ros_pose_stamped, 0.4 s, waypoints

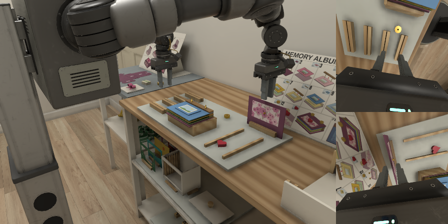R 648 -248 158, 0 0 -100, -100 0 0, 23. L 480 171 134, 0 0 -100, -100 1 0, 36. Base. Camera -115 -812 512, 47 78 -41, 84 -54 -5
right_pose: {position: {x: 0.6482, y: -0.2481, z: 0.1576}, orientation: {x: -0.706, y: 0.708, z: 0.001, w: 0.000}}
right_gripper: {position: 0.0229}
left_pose: {position: {x: 0.4800, y: 0.1714, z: 0.1336}, orientation: {x: 0.705, y: -0.709, z: 0.001, w: 0.001}}
left_gripper: {position: 0.0359}
base: {forward: 0.0000, left: 0.0000, turn_left: 0.000}

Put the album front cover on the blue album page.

right_pose: {position: {x: 0.6484, y: -0.2477, z: 0.1298}, orientation: {x: -0.707, y: 0.708, z: 0.000, w: 0.001}}
left_pose: {position: {x: 0.4803, y: 0.1712, z: 0.1334}, orientation: {x: 0.705, y: -0.709, z: 0.001, w: 0.002}}
base: {forward: 0.0000, left: 0.0001, turn_left: 0.000}
